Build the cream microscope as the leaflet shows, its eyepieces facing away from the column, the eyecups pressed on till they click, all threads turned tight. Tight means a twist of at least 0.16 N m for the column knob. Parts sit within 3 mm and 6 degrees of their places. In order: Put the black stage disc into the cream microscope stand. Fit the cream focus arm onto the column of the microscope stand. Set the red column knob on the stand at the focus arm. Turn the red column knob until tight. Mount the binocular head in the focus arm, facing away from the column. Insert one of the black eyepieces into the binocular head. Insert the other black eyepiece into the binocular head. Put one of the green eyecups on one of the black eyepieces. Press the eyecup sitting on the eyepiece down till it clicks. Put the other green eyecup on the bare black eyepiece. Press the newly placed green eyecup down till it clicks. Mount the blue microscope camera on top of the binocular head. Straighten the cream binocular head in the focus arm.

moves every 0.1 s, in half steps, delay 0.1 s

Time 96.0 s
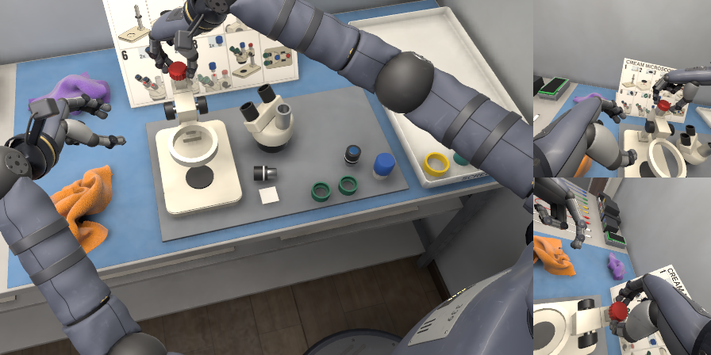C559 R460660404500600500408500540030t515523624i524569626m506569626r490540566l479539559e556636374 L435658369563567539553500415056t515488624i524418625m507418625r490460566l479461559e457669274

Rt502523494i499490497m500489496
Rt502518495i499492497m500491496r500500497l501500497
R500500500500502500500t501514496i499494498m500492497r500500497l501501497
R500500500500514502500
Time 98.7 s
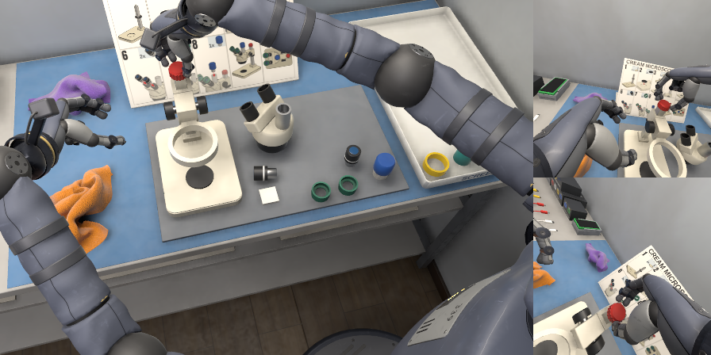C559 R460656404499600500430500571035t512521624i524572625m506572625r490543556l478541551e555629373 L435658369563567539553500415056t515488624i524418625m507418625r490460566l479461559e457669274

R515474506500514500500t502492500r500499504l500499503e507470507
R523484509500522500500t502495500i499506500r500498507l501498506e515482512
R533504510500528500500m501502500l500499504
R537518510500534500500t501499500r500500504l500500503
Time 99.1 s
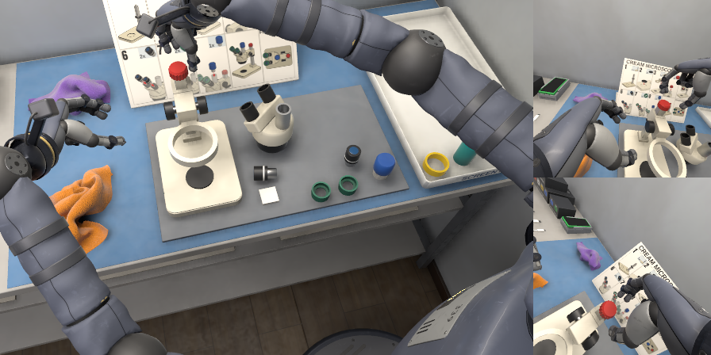C559 R465652405500600500441500581051t514514624i524580625m506580625r490540563l479540556e558625376 L435658369563567539553500415056t515488624i524418625m507418625r490460566l479461559e457669274

R541528512500538500500r500500502l500500502
R541526512500538500500r500500502
R545526509500538498500
R552524504500538498500r500500501l500500501
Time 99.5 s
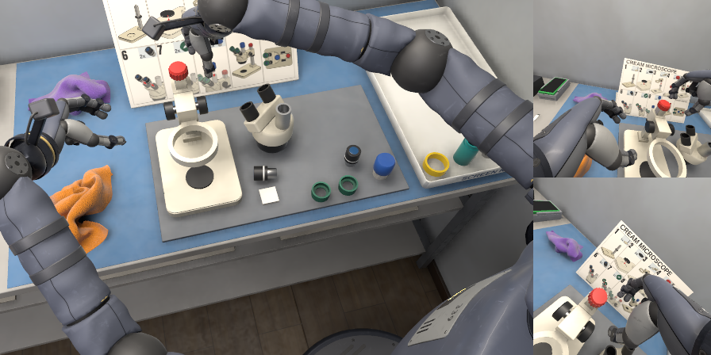C559 R474658408500600501467499594052t514513624i523580625m507580625r490540565l478540558e562629379 L435658369563567539553500415056t515488624i524418625m507418625r490460566l479461559e457669274

R565524495500538500500
R576526488498538500500e541520529
R582526483498538500500l501499501e547518529
R586526481500536500500e551512530
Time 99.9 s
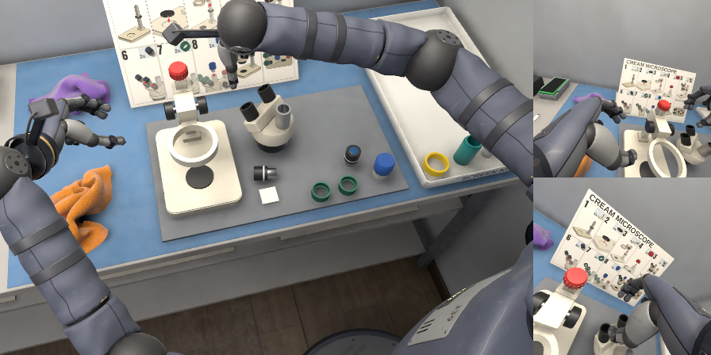C559 R490664405499600501495499600052t515513624i523580625m507580625r490540566l478539559e571634385 L435658369563567539553500415056t515488624i524418625m507418625r490460566l479461559e457669274

R587526479500536498500e551494528
R583528479498536498500e548478525
R568534483498530498500e540476518 Le502498500
R552538487498522498500e531480513 Le502500502
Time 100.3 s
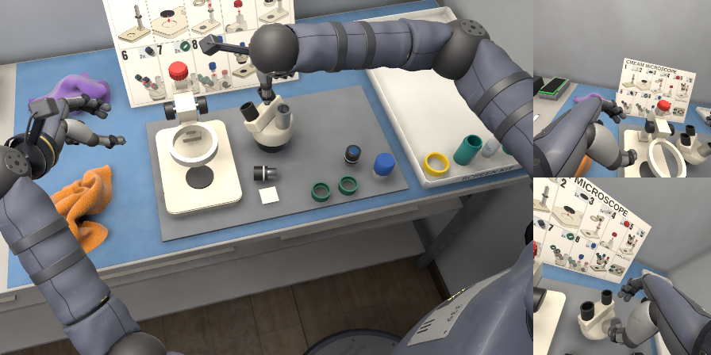C559 R507671401499600501520499598052t515513624i523580625m507580625r490540566l479539560e581631390 L435658369563567539553500415056t515488624i524418625m507418625r490460566l479461559e457669274

R529536493498512498500e515486506
R512528497498506500500e508494503
R502514498498502500500
hold
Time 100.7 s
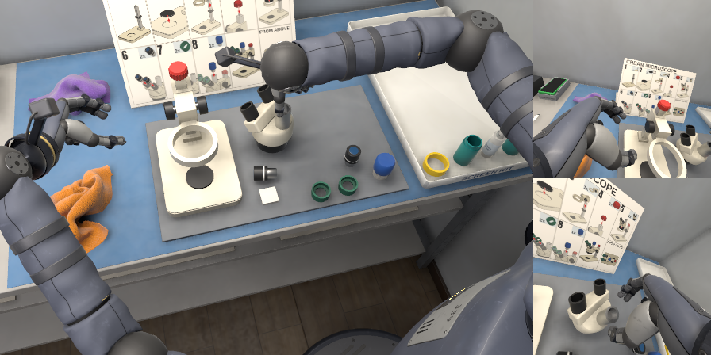C559 R511677400499600501527500596052t515513624i523580625m507580625r490540566l479539560e584630391 L435658369563567539553500415056t515488624i524418625m507418625r490460566l479461559e458669274

hold
hold
R500506500
R500514502e502492500
R502524502e502486500
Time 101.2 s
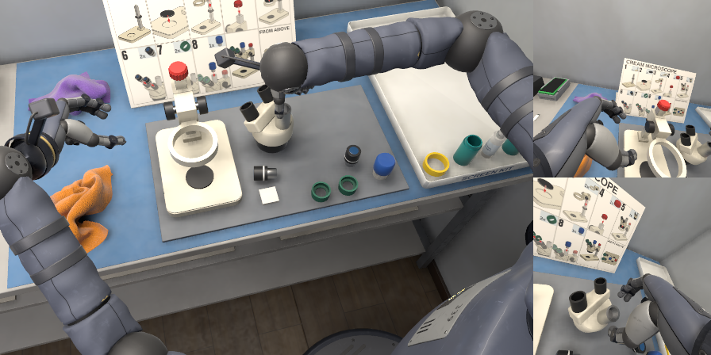C559 R511678400500600500526500596052t515513624i523580625m507580625r490540566l479539560e584630391 L435658369563567539553500415056t515488624i524418625m507418625r490460566l479461559e458669274

R502526502e502488500
R500528500e500494500
R500524500e494492497
R500520498
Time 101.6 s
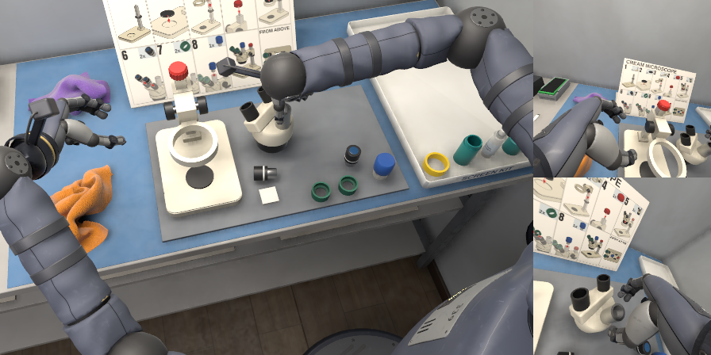C559 R511683401500600500526500596052t515513624i523580625m507580625r490540566l479539560e583627391 L435658369563567539553500415056t515488624i524418625m507418625r490460566l479461559e458669274

R500512500
hold
hold
hold
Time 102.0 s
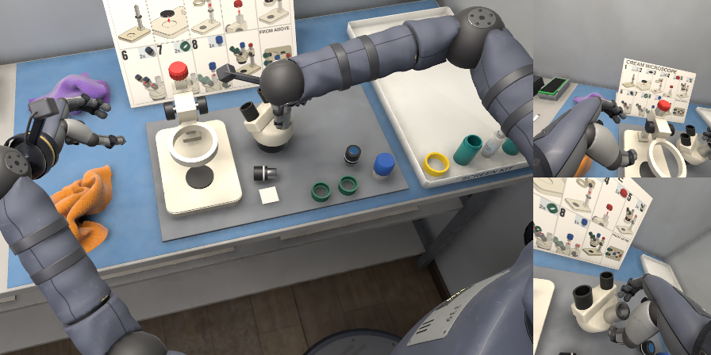C559 R511686401500600500526500596052t515513624i523580625m507580625r490540566l479539560e583628391 L435658369563567539553500415056t515488624i524418625m507418625r490460566l479461559e457669274

hold
Rt500508500i500492500m500492500
Rt500512500i500488500m500488500
Rt500512500i500488500m500488500
Rt500510500i500488500m500488500
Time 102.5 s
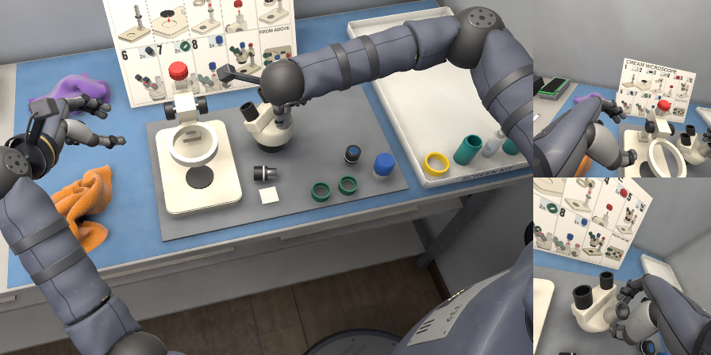C559 R511686401500600500526500596031t515523624i523569625m507569625r490540566l479539560e583628391 L435658369563567539553500415056t515488624i524418625m507418625r490460566l479461559e457669274

Ri500495500m500495500
Rt500499500i500499500m500499500
Rt501506499i499497499m499496498l500500499
Rt502513497i499493498m499493497r500500497l500500497
Rt502519495i499491497m499491496l501500497
Rr500500497
